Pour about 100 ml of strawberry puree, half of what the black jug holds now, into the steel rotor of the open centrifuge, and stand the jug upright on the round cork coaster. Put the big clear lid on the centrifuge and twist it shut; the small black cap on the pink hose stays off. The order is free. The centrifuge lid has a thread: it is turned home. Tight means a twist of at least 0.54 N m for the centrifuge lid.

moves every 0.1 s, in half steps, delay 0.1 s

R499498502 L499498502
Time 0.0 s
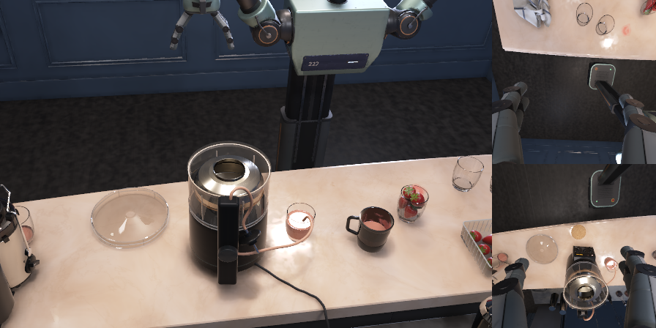C541 R472662553500600500599500515126t500425646i512574647m488574647e475625630 L709662609500600500401500485126t500575645i512426647m488426647e688634679

R499492502 L499492502
R499480502e502482499 L499478502e499480498
R499464504e500464500 L499464504e502466501
R499458504e498456501 L499458504e502460501
R499464504e498462501 L499464504e502464501
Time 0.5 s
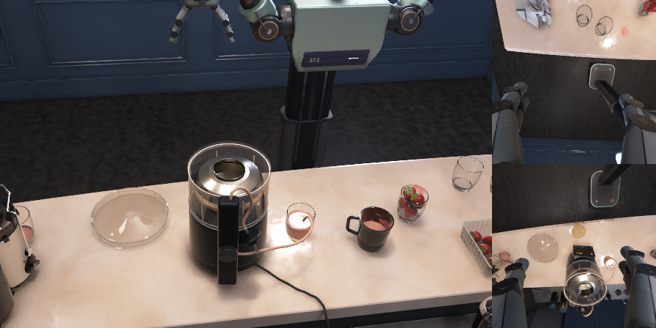C541 R472655553500600500599500515126t500425646i512574647m488574647e475619630 L709655609500600500401500485126t500575645i512426647m488426647e688628679

R499476504e498476501 L499476504e502476499
L499492502
hold
hold
hold
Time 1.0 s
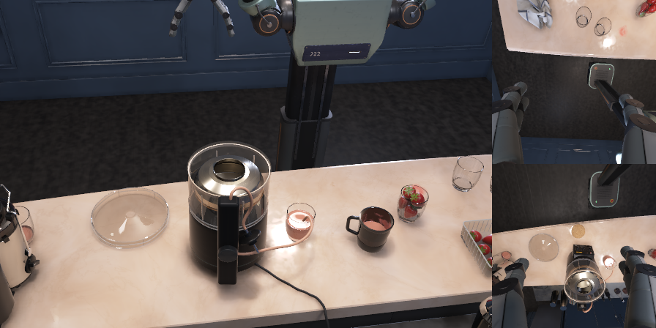C541 R472652553500600500599500515126t500425646i512574647m488574647e475616630 L709653608500600500401500485126t500575645i512426647m488426647e688625679

hold
R507522490500500487500t500508500i500492500m500492500
R515548475501500475500t500509502i500497501m500497501
R520572461503502466500t500520505i500485504m500485504
R522584456503502460500t500502499i500497499m500497499
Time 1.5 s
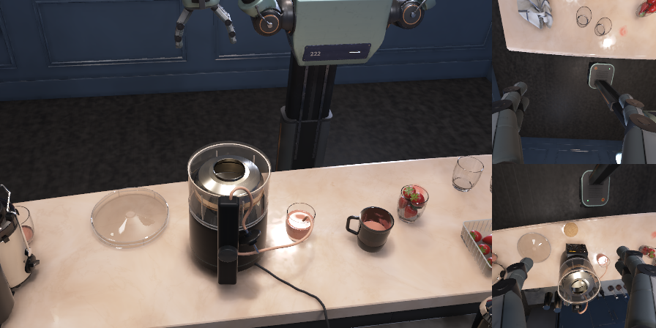C541 R475659550512599501598488515119t500433647i512569647m488569647e472618627 L709653609500600500401500485126t500575645i512426647m488426647e688625679

R527590459503504453500i500499499m500499499
R531588464504506451500t500494496i500502497m500502497
R531582472505508453500t500500499i500501499m500501499
R531578478505510453500t500519503i500485502m500485502
R533574484503512453500t500501500i500498500m500498500
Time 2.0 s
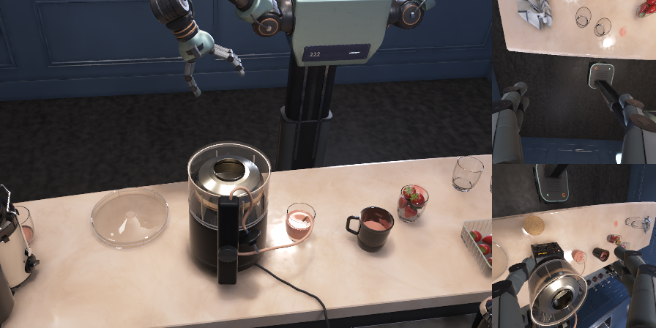C541 R484682539552585503585448508112t500435646i512564647m488564647e461631617 L708652608500600500401500485126t500575645i512426647m488426647e688625679

R533572486503512453500t500513501i500490501m500490501
R532568489503514453500t500491498i500506499m500506499
R531566491504516455500i500505499m500505499
R529562493504518455500
R530560497504518455500
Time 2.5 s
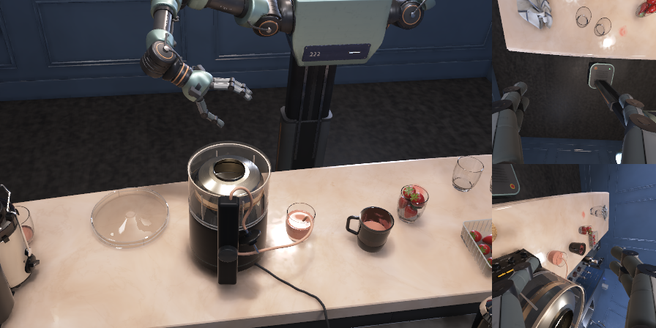C541 R494701534583555497555417497106t500438646i512561647m488561647e450649614 L708652609500600500401500485126t500575645i512426647m488426647e688625679

R529556500504520457500
R528554502504524457500
R528550504503526460500
R529548506503528460500
R531546507505530461500
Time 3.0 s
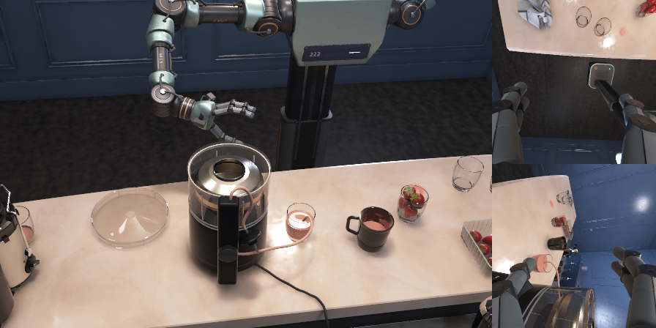C541 R503717533596515476512402485110t500436646i512563647m488563647e440676620 L708652609500600500401500485126t500575645i512426647m488426647e688625679

R533544507506530465500e489570526
R535540504507530469500e498524513
R535540506509532472500
R538536508513534473500
R542534508515536475500
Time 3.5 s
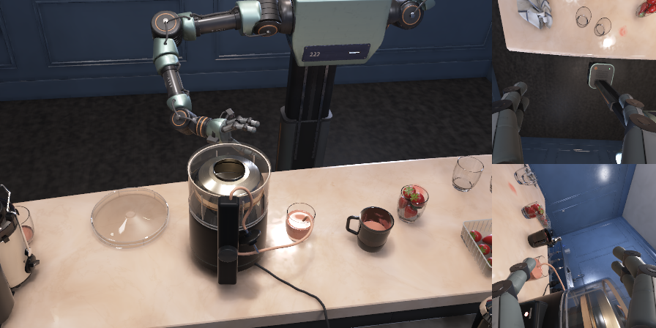C541 R512727534586490449477405479110t500436646i512563647m488563647e439693629 L708653608500600500401500485126t500575645i512426647m488426647e688625679

R548532509520536477500
R554528507525534478500
R557522504530532481500
R563516500532532482500
R560512497535526485500
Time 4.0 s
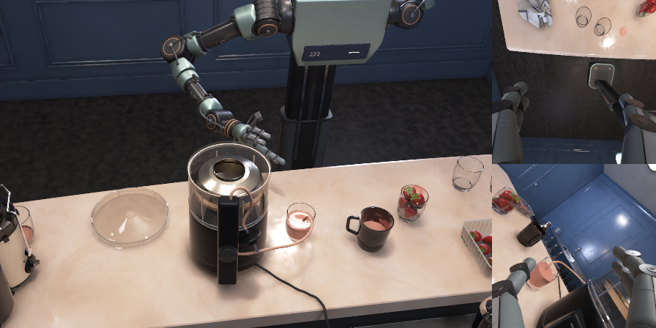C541 R525735534563491423451419470110t500436646i512563647m488563647e448724646 L708652609500600500401500485126t500575645i512426647m488426647e688625679

R555508496534518488500
R550506494535514490500
R547506488541514490500
R551506483547510488500
R560508478547504488500
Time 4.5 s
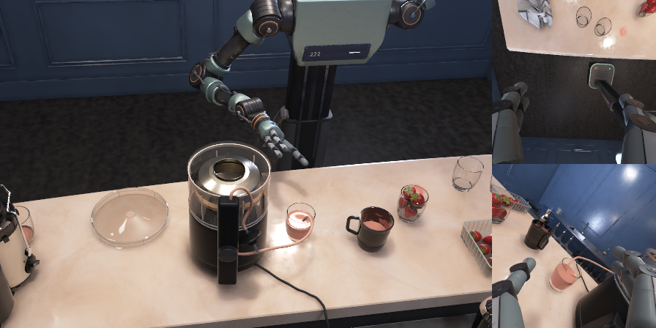C541 R538737531552510415438436454110t500436646i512563647m488563647e467746649 L709653609500600500401500485126t500575645i512426647m488426647e688625679

R567512474547496490500
R574514468550490492500
R576514461548484492500
R578512454544476495500
R577510448542472500500
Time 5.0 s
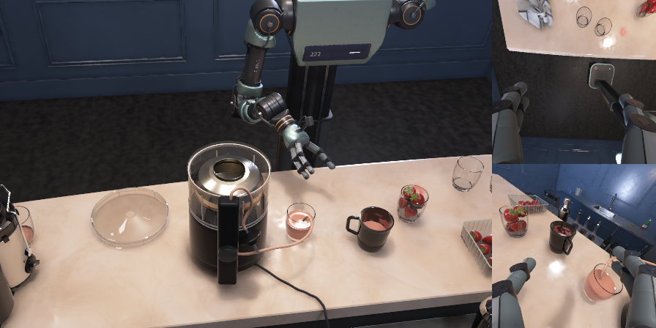C541 R560741521561542433440469426110t500436646i512563647m488563647e508761625 L709653609500600500401500485126t500575645i512426647m488426647e688625679

R572510441540470503500
R562512434539472505500
R542516431536476508500
R525522434530482510500
R514528448521488508500
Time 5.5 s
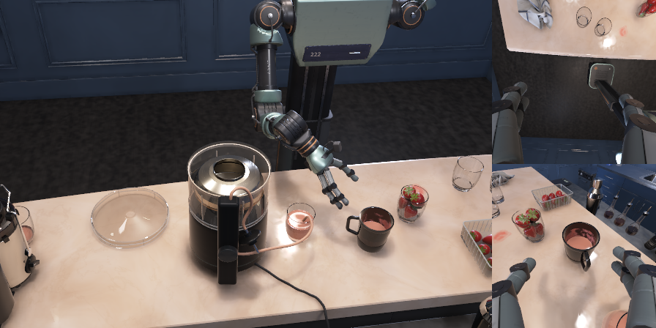C541 R575745505571561464459494409110t500436646i512563647m488563647e522749598 L709653608500600500401500485126t500575645i512426647m488426647e688625679

R506526465512496505500
R502516485505500503500
R498504499
hold
hold
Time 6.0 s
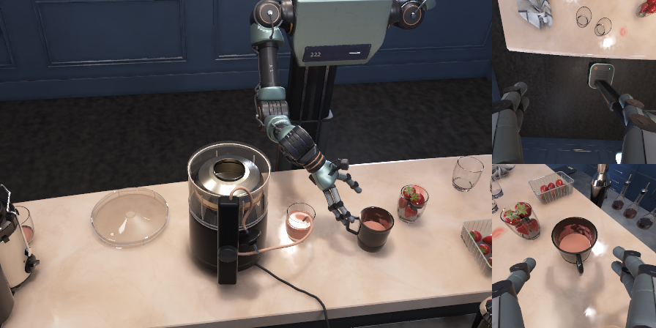C541 R577750499570566472463500407110t500436646i512563647m488563647e525741588 L709653609500600500401500485126t500575645i512426647m488426647e688625679

hold
hold
R494498500
hold
hold
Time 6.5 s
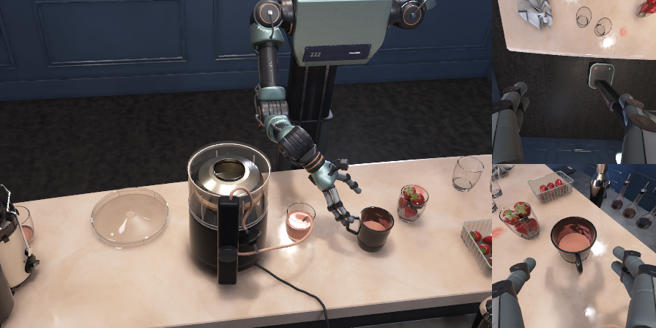C541 R576750499570566472463500407110t500436646i512563647m488563647e524741588 L709653608500600500401500485126t500575645i512426647m488426647e688625679

hold
R510510497t500502500
R524524491t500509501i500495501m500495501
R538534487t500502500i500498500m500498500
R544538485t500510501i500492501m500492501
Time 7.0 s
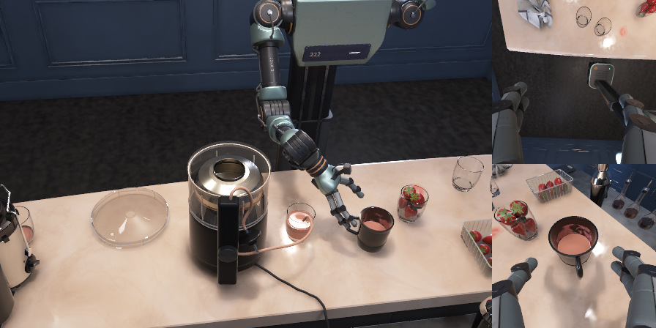C541 R581755497570566472463500407102t500441646i512560647m488560647e528740588 L709653609500600500401500485126t500575645i512426647m488426647e688625679

R542538486t500497499i500501499m500501499
R536534487t500508501i500494501m500494501
R526526490t500495499i500503499m500503499
R519518492t500496499
Ri500504499m500504499
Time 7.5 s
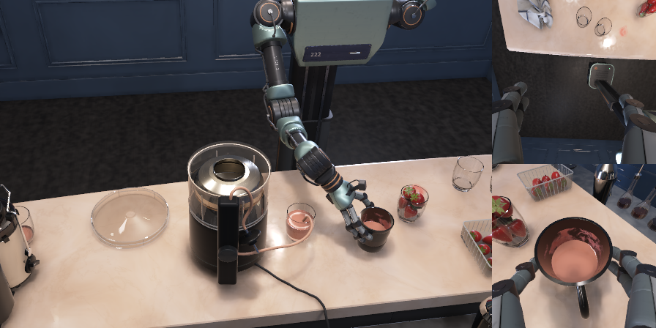C541 R591764493570566472463500407101t500441646i512559647m488559647e534737586 L709653609500600500401500485126t500575645i512426647m488426647e688625679

R501502502
hold
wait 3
R499496504
hold
hold
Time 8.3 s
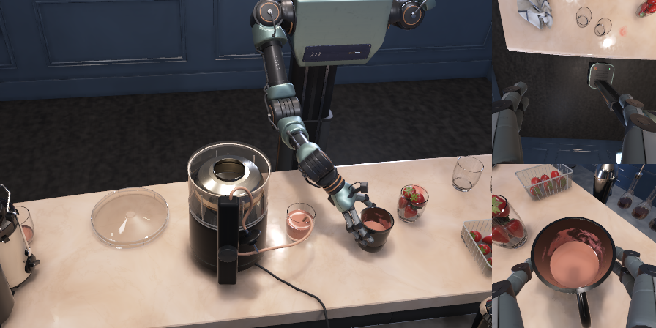C541 R591764493570566472463500407105t500438645i512561647m488561647e534737587 L709653609500600500401500485126t500575645i512426647m488426647e688625679

hold
Rt500507500i500495500m500495500
hold
Ri500495500m500495500
Rt500502500i500495500m500495500
Ri500495500m500495500
Rt500501500i500495500m500495500
Rt500502500i500495500m500495500
Rt500503500i500495500m500495500
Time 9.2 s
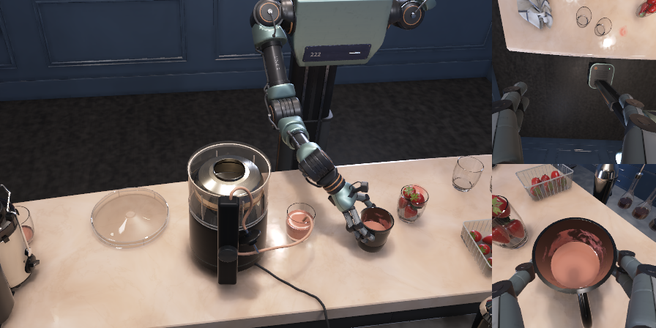C541 R591764493570566472463500407090t500445645i512552647m488552647e534738587 L709653609500600500401500485126t500575645i512426647m488426647e688625679

Rt500504500i500500501m500495500
Rt500504500i500501500m500495500
Rt500504500i500501500m500495500
Rt500503500m500499500
Rt500499500
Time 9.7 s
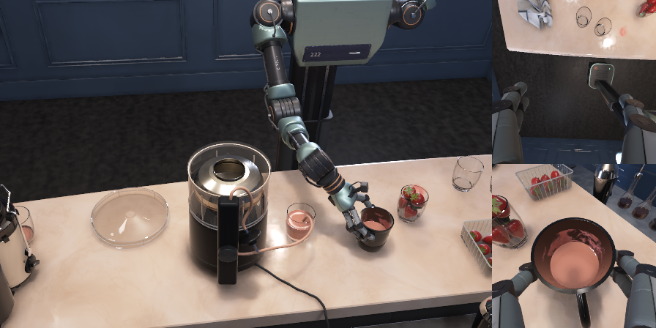C541 R591764493570566472463500407082t500450645i512551647m488547646e534738587 L709653609500600500401500485126t500575645i512426647m488426647e688625679

Rt500513500i500489500m500489500
Rt500527497i500478499m500478498
Rt500537493i500471497m500470495
hold
R497496503t500537492i500470496m500469495
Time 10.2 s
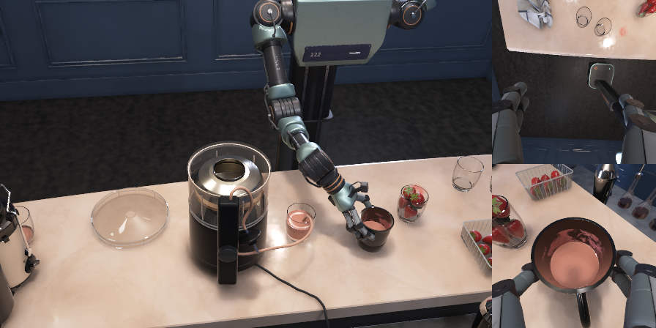C541 R591764493570566472463500407077t500453645i512549647m488545646e534738587 L709653609500600500401500485126t500575645i512426647m488426647e688625679

hold
hold
Rt500537492
hold
hold
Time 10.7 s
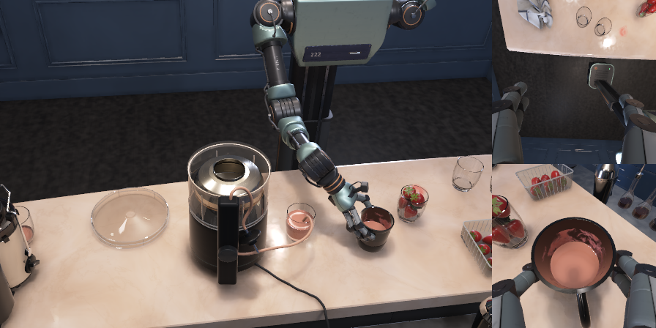C541 R591764493570566472463500407077t500453645i512549647m488545646e534738587 L709653609500600500401500485126t500575645i512426647m488426647e688625679

hold
hold
R492476502
R486456502500502500500
R475434499500506500500
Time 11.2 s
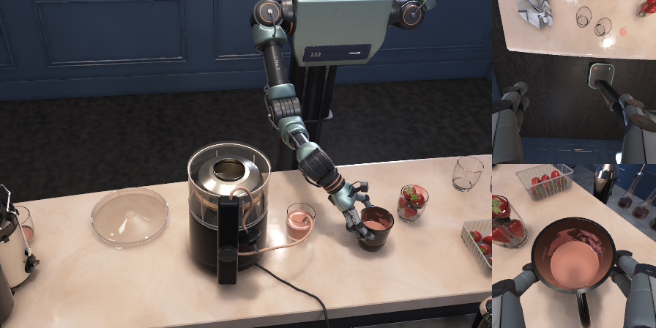C541 R591763493569566472463500407077t500453645i512549647m488545646e534737587 L709653609500600500401500485126t500575645i512426647m488426647e688625679

R464424498500508500500
R453410495499510498500
R444406494499512498500
R439404491500512500500
R436408489500512500500
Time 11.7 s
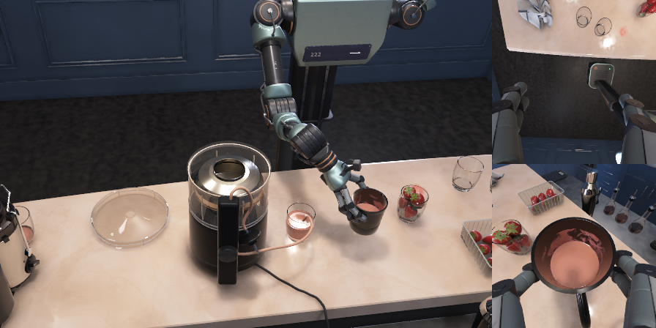C541 R579740491567566466454500411077t500453645i512549647m488545646e528734582 L709653609500600500401500485126t500575645i512426647m488426647e688625679

R434408488500514500500
R432412489500514500500
R430412489500514500500
R428416488500514500500
R426418488498514501500
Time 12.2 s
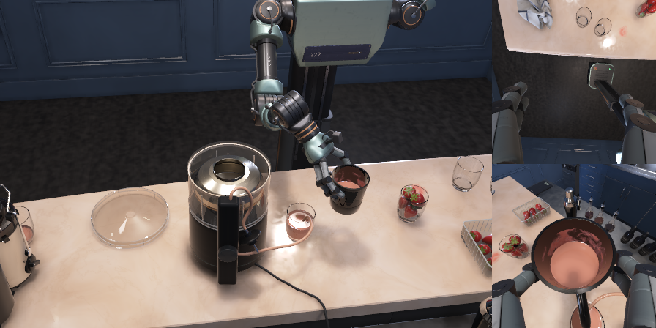C541 R564719487562567459444500417077t500453645i512549647m488545646e519727576 L709653608500600500401500485126t500575645i512426647m488426647e688625679

R421418488498516501500
R421422488500516500500
R419424486498514501500
R417428487497512505500
R413430488496514509500
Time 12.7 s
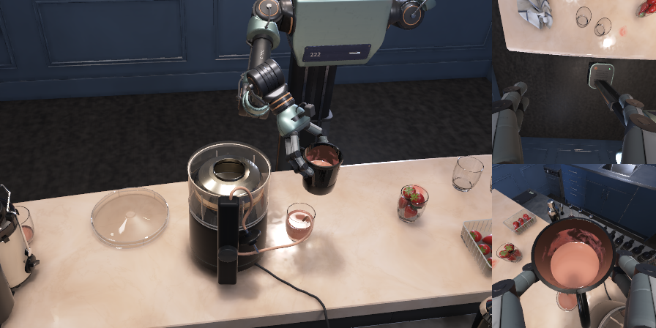C541 R541697482555567449433499426077t500453645i512549647m488545646e506711569 L709653609500600500401500485126t500575645i512426647m488426647e688625679

R409434489496514514500
R406440492497514518500
R405446495495512520500
R401454498495512524500
R397466503494510529500
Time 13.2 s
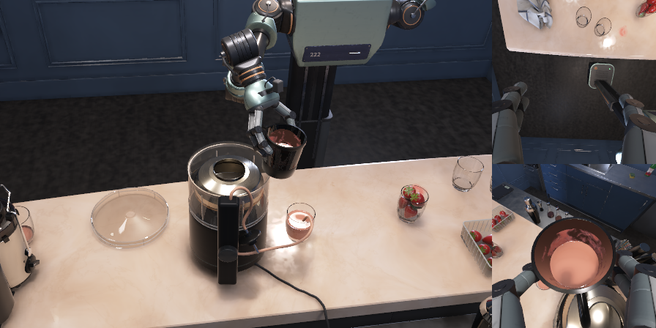C541 R516682479538572442426486435077t500453645i512548647m488545646e498697567 L709653609500600500401500485126t500575645i512426647m488426647e688625679

R394478508493510533500
R397494518494508535500
R399506525494506537500
R411518530496504535500
R422522533497504532500
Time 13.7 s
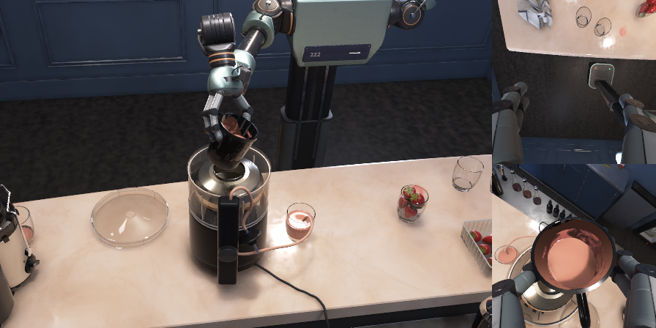C541 R491679481513576436429462441077t500453645i512548647m488545646e490696569 L708653608500600500401500485126t500575645i512426647m488426647e688625679

R441522532497502526500
R458520527499502519500
R478510517499500511500
R494500508499500504500
hold
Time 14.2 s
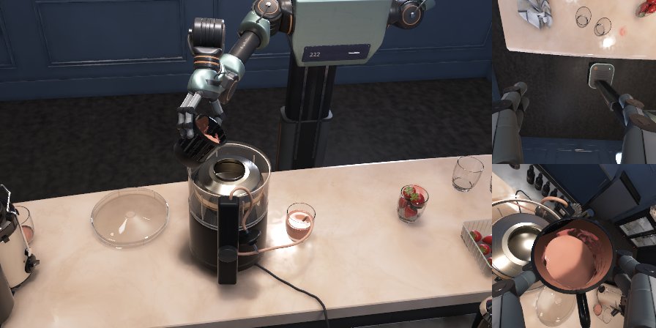C541 R476685487496576435437447443077t500453645i512548647m488545646e482704574 L708652609500600500401500485126t500575645i512426647m488426647e688625679

hold
hold
hold
R502496506
R502498506
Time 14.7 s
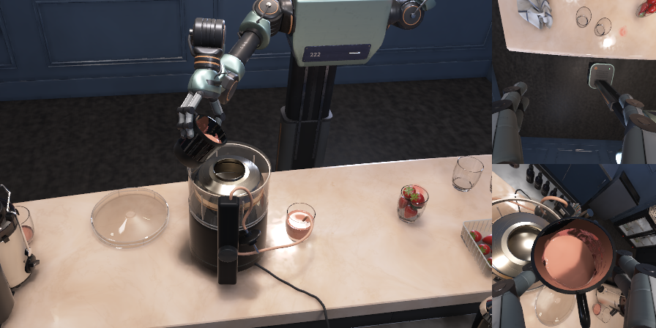C541 R476685487496576435437447443077t500453645i512548647m488545646e482704574 L709653608500600500401500485126t500575645i512426647m488426647e688625679

R502498506
hold
hold
hold
hold
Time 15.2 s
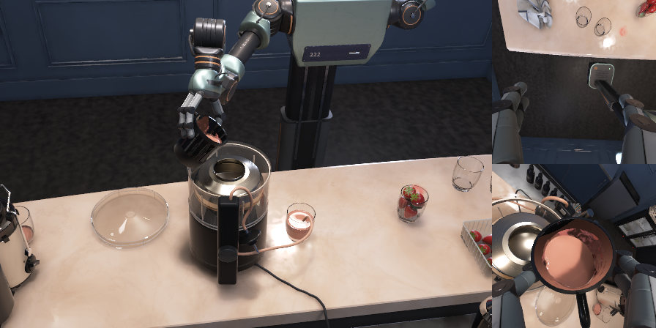C541 R476685488496576435437447443077t500453645i512548647m488545646e482704574 L708653608500600500401500485126t500575645i512426647m488426647e688625679

hold
hold
hold
hold
hold
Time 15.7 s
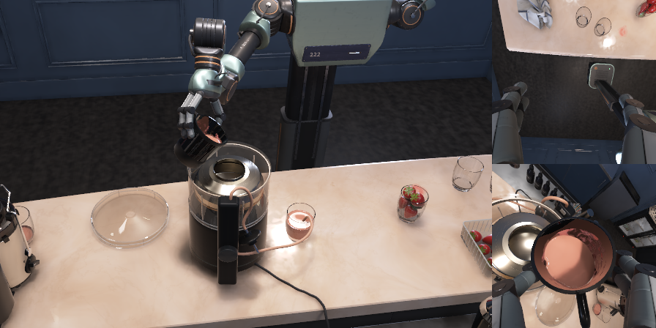C541 R476685488496576435437447443077t500453645i512548647m488545646e482704574 L708652609500600500401500485126t500575645i512426647m488426647e688625679

hold
hold
hold
hold
hold
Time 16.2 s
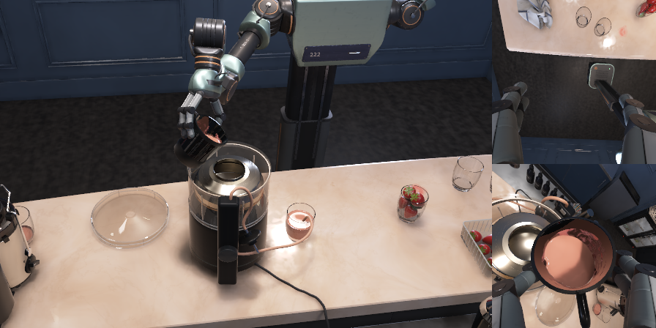C541 R476685488496576435437447443077t500453645i512548647m488545646e482704574 L708652608500600500401500485126t500575645i512426647m488426647e688625679

hold
hold
hold
hold
hold
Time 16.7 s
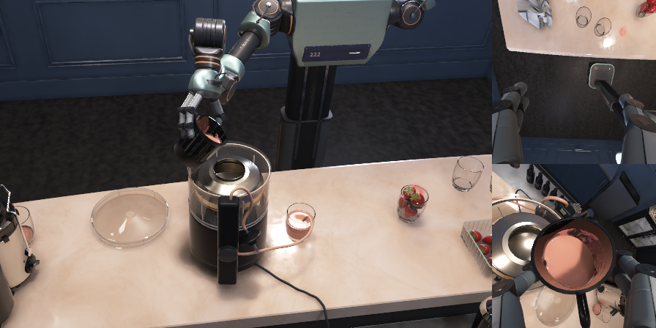C541 R476685488496576435437447443077t500453645i512548647m488545646e482704574 L708652608500600500401500485126t500575645i512426647m488426647e688625679

hold
R501498504499500511500
R504500505498500521500
R506500505497500526500
R506500505497500526500
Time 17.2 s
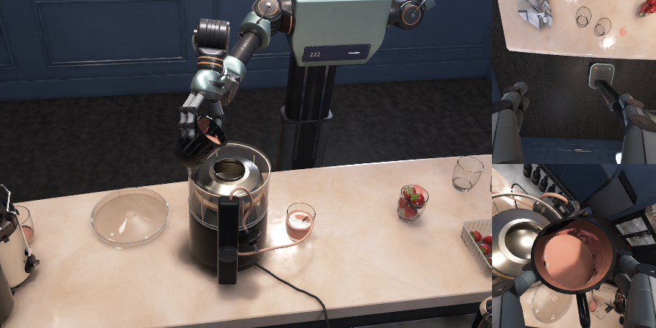C541 R476686488488574434443441443077t500453645i512548647m488545646e485707574 L708652609500600500401500485126t500575645i512426647m488426647e688625679

R506502505497500526500
R504502505497500524500
R504500505498500521500
R504500505498500521500
R505500503497500520500
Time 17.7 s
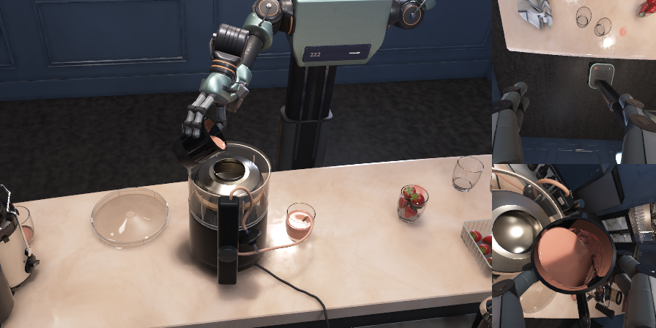C541 R477687488474569433456429445077t500453645i512548647m488545646e489711573 L709653608500600500401500485126t500575645i512426647m488426647e688625679

R506500505497500518500
R504500505498500515500
R504500505500500513500
R503500503499500511500
R501500504498500509500
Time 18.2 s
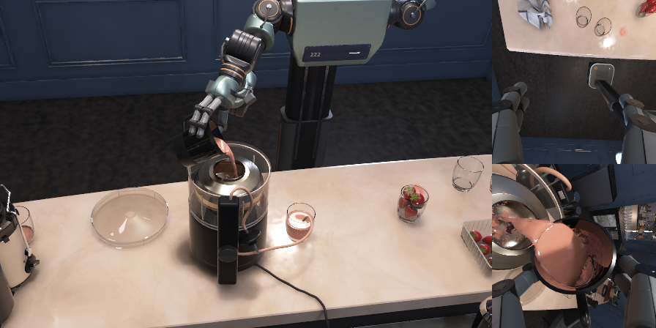C541 R478688488464563432468423446077t500453645i512548647m488545646e494715574 L709653609500600500401500485126t500575645i512426647m488426647e688625679

R499498504500500506500
hold
R499496504499500502500
hold
hold
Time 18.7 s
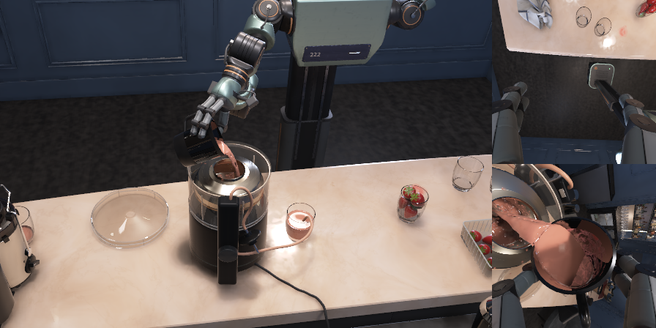C541 R478688488461561431472421446077t500453645i512548647m488545646e495717574 L708653609500600500401500485126t500575645i512426647m488426647e688625679

hold
hold
hold
hold
hold
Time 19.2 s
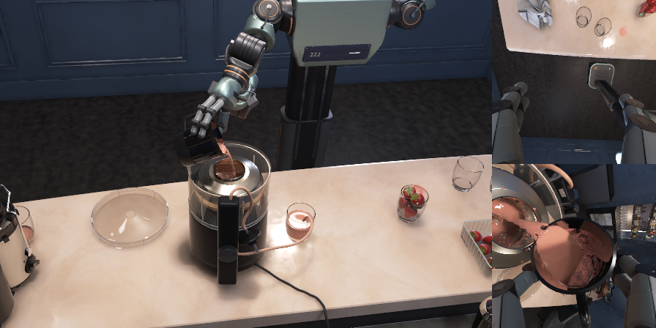C541 R478688488460561431472421446077t500453645i512548647m488545646e495717574 L709653609500600500401500485126t500575645i512426647m488426647e688625679

hold
hold
hold
hold
hold
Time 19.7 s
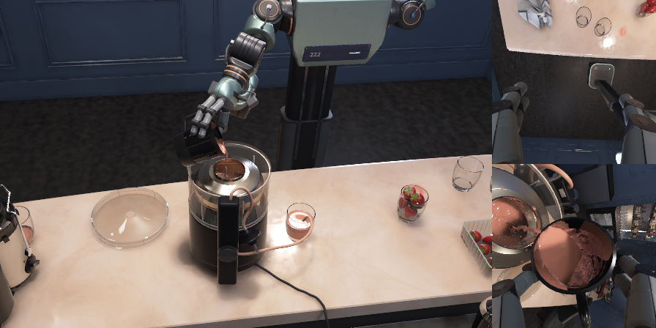C541 R478688488460561431472421446077t500453645i512548647m488545646e495717574 L709653609500600500401500485126t500575645i512426647m488426647e688625679

hold
hold
hold
hold
hold
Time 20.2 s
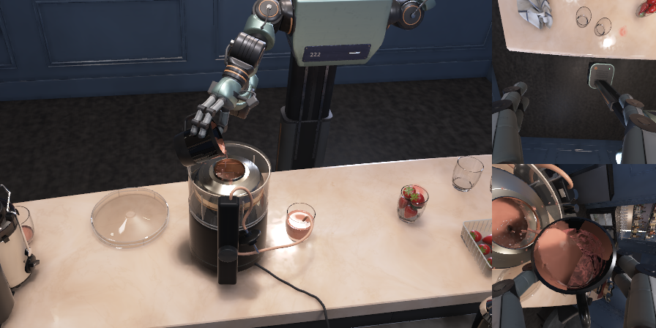C541 R478688488460561431472421446077t500453645i512548647m488545646e495717574 L709653609500600500401500485126t500575645i512426647m488426647e688625679

hold
hold
hold
hold
hold
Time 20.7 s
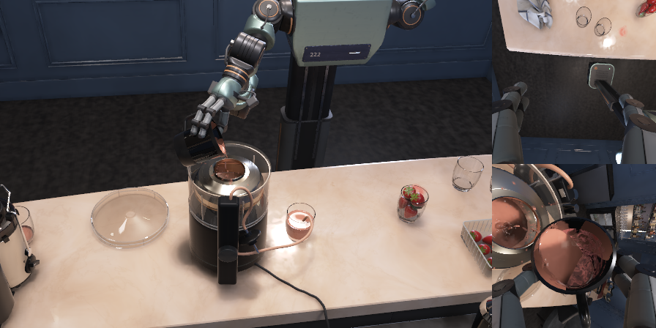C541 R478688488460561431472421446077t500453645i512548647m488545646e495717574 L709653609500600500401500485126t500575645i512426647m488426647e688625679

R499496502499500498500
R496494501502500485500
R492490502502500472500
R488488503503500468500
R489490505503500466500
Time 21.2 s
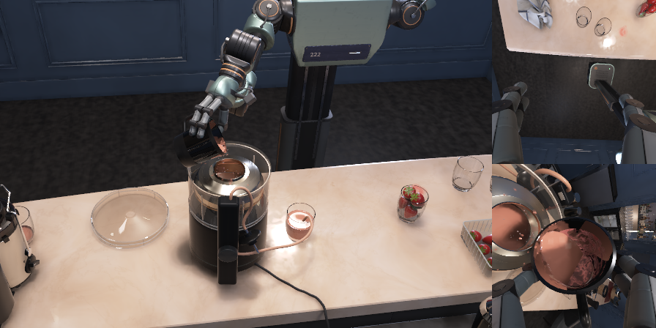C541 R478687488469566432461426445077t500453645i512548647m488545646e491712573 L709653608500600500401500485126t500575645i512426647m488426647e688625679

R491490505503500466500
R492490502503500466500
R495490504503500468500
R495490504504500470500
R497492505503500480500
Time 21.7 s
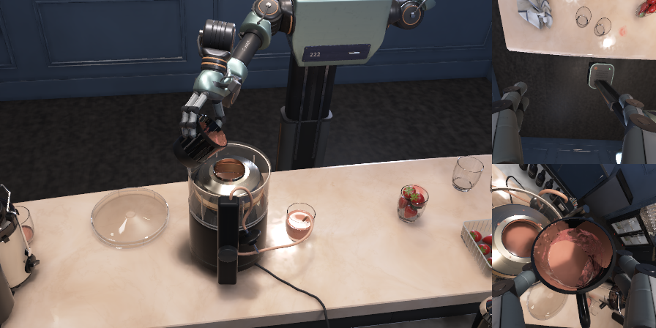C541 R476686488491575434441443443077t500453645i512548647m488545646e483705574 L708652609500600500401500485126t500575645i512426647m488426647e688625679

R499496504500500492500
hold
hold
hold
hold
